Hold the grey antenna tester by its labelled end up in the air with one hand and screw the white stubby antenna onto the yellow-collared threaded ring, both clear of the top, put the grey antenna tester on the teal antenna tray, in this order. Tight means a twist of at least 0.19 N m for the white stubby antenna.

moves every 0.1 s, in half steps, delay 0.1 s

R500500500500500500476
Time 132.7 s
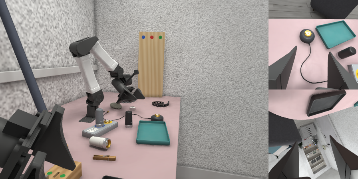C510 R470552309583550523489475596075 L505555479561556444436494423075

R504498511497502505500
R511492528496504513500
R520490554494506522500
R524492578495508529500
R521498599496510531500
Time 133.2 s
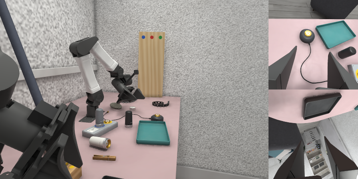C510 R473551317578559519494476597051 L505555479561556444436494423075

R511506605496512531500
R501512607497514530500
R494512608496514527500
R490510611491516522500
R487510609489518519500
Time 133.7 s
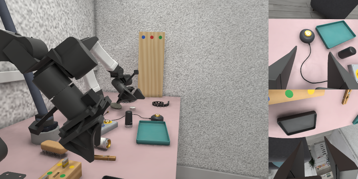C510 R475553344563577509512479597051 L505555479561556444436494423075

R486510607489518514500
R482510605488520512500
R480512604486520506500
R479516603485518504500
R472522602486516502500
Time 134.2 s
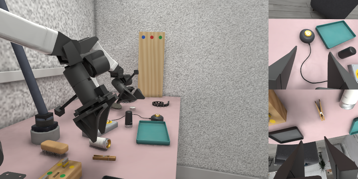C510 R472556372555583491531489594051 L505555479561556444436494423075

R465526599487516500500
R460528587487512498500
R458530577488508497500
R463526558490504497500
R469520541
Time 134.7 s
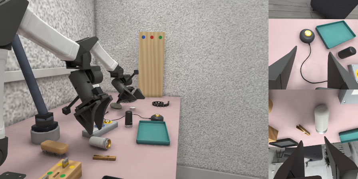C510 R463563394554581477541498591051 L505555479561556444436494423075

R479512525496502498500
hold
R498502504498500499500
hold
hold
R502510505503502499500
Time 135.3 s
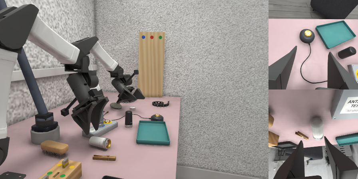C510 R460565398554581476542499591051 L505555479561556444436494423075

R506526516510506498500
R507544517512506499500
R510558512509504500500
R510556503504502500500
R508542497503502499500
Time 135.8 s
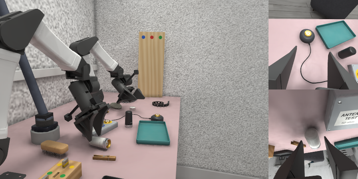C510 R462573401555581480545492589051 L505555479561556444436494423075

R505524498
hold
hold
R499506497
R499506497499500502460 L500500500500500500481
R500506496499500502460 L500500496502504501500
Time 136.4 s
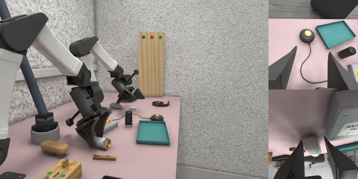C510 R463577401555581480546490588051 L505555479561556444436494423075

R499506497499498502460 L501498489505508503500
R500504500499500502468 L503496484510514503500
L504496478512518503500
R500504500 L503496475513520504500
L502496474513522504500
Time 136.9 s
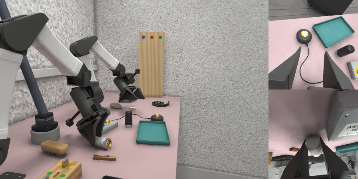C510 R463577401555581480546491588031 L506554475555561442429497430056

R500492500500500500500 L502496474513522504500
R502472501 L502496472513522504500
R508456502507502504500 L502496472513522504500
R514450507517504511500 L502496472513520504500
R520450505523508518500 L502496474513520504500
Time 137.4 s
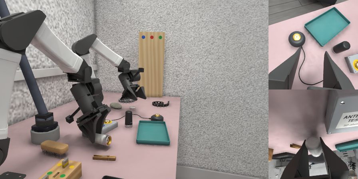C510 R463573401553583481546491588031 L507553468542569441417502444056

R523452502524510523500 L502496472513522504500
R522454500525510526500 L503496475513522504500
R521458497525510526500 L502496474514522503500
R521462497523510525500 L500496473514522503500
R521466497523510525500 L500496473513522504500
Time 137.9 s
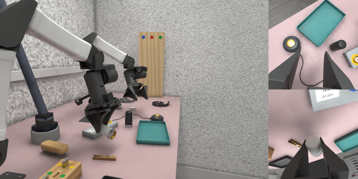C510 R468564401533594495556484581031 L507552461530576443409505460056

R523468498525510526500 L502496474513520504500
R522474495524508527500 L502494474513520504500
R522478495524508527500 L500494473514522503500
R520482496524510527500 L500494473514522503500
R518482495524510527500 L500496473514522503500
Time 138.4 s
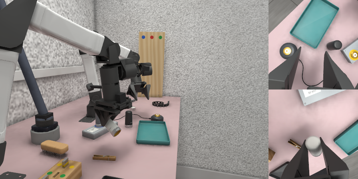C510 R474558400511598514566482573031 L507551455518583448403506477056

R518482495524508527500 L502496474514522503500
R520484496527508527500 L502496474514522503500
R520486496527510527500 L502496474514520503500
R518488495526510528500 L500498473514520503500
R518488495526508528500 L500498473514522503500
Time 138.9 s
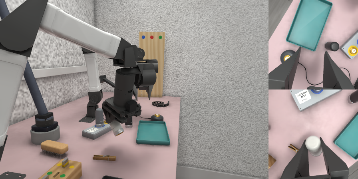C510 R478555398490593534576485563031 L508550448507589455400506495056

R518490495527508527500 L500498473513522504500
R518492495527510527500 L500496473514522503500
R518494495527510527500 L501496471514522503500
R520496496527510527500 L501496471514520503500
R521500494527510527500 L501496471514520503500
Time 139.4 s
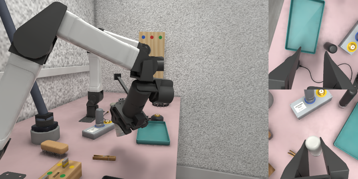C510 R482554396474580555583490554031 L508549441498594465401503514056

R521504494527510527500 L500496473515522501500
R520506496525510526500 L500498473515522501500
R518508495523510525500 L500498473514522503500
R515508496519508520500 L500498473514520503500
R510506498514506516500 L500498478513518502500
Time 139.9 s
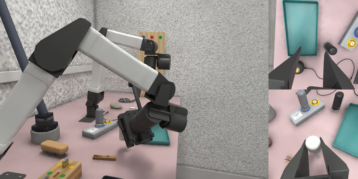C510 R487557395464561571589498546031 L508548434492597478405499531056

R506500501511504510500 L498498486509512500500
R504496500 L499500493
hold
hold
R502498501
R501512503499502502500
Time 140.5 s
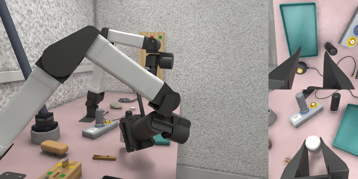C510 R488558394463556574589500545031 L508547431491598482407498537056

R499528502497500501500
R498536499495500502500
R498536499495500502500
R497528501
R497520501499500502500
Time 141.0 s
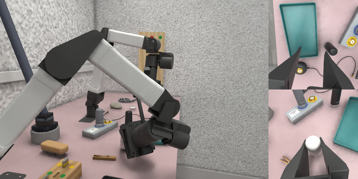C510 R488565394463558572589502545031 L508547431491598482407498537056

R497512501499500502500
hold
hold
R497508501499500502540
R497506501499500502540
R496506503499500502539
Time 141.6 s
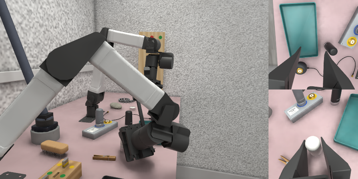C510 R488566394463558572590502544047 L508547431491598482407498537056

R497504501
R504488493500500500500
R508468488499498497500
R510450485501496494500
R508440484501494489500
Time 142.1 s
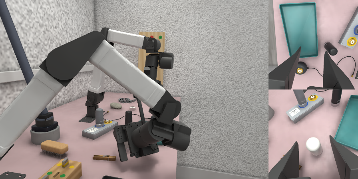C510 R488563393462559572589502545075 L508547431491598482407498537056

R496448494501488480500
R484464506501482471500
R478476509499478466500
R472482511499476466500
R471488515499474466500
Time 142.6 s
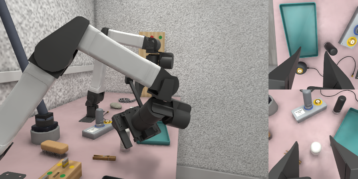C510 R486554393465566567581485556075 L508547431491598482407498537056

R471494515498474468500
R471498513496474467500
R472500511496474467500
R472502511496474467500
R471504513496474467500
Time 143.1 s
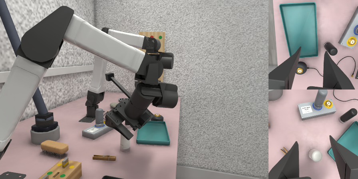C510 R479553397471576558561468573075 L508547431491598482407498537056

R473504514496474467500
R474506512496474467500
R477508511497472470500
R477508511497472470500
R478508514498474468500
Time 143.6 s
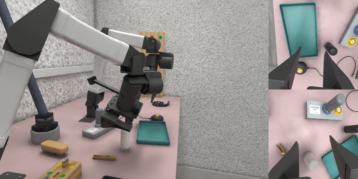C510 R472554400479584550533458584075 L508547431491598482407498537056

R476508513498474468500
R479508512498472468500
R481508511498472468500
R481506511498472468500
R479506512500472469500
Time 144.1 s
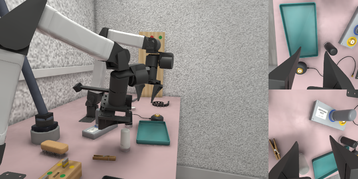C510 R467557403491589545501455589075 L508547431491598482407498537056

R480506513500472469500
R480506513500472469500
R482506514499474470500
R482506514501472471500 L499502497504502502500
R482506514502472470500 L493504479504506500500
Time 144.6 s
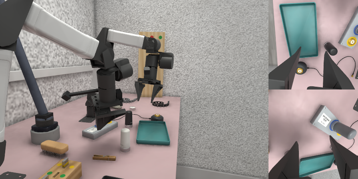C510 R462558406503590543470460586075 L508547431491598483407498537056

R482504514502472470500 L486508455506512496500
R481504515500472469500 L473512431507518495500
R481506515500472469500 L470516416510520494500
R481508515501472471500 L465518412511522492500
R481508515501472471500 L464518409509524491500
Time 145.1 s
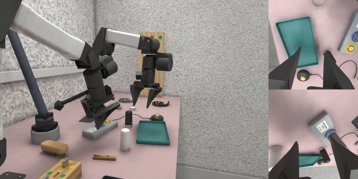C510 R457560410515588545441471575075 L502550417492599490413499549056

R480506517502472470500 L461518407509522491500
R479508516500474469500 L462520410507522490500
R481510515501476471500 L462526419507520490500
R484510514501478476500 L464528433508516493500
R486508511500484482500 L471526450506512496500
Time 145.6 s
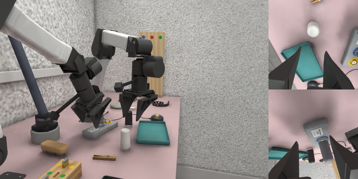C510 R452563414525583550421488560075 L493555396499600497424501565056

R489504508500488487500 L479522465504508497500
R494502504500494491500 L489516481
L497508492501502498500
hold
hold
